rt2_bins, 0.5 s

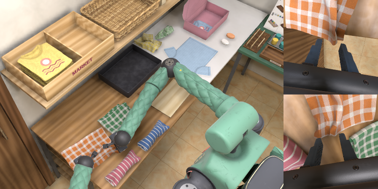R 613 163 887, 37 -6 -93, 92 -13 38, 36. L 644 395 886, 37 -5 -93, -92 13 -38, 36. Base. Camera -25 700 2474, 39 -46 -80, -73 -68 4

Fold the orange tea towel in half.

0 142 129 128 130 137 128 172 140 121 127 130 139 128 171 128 128 128
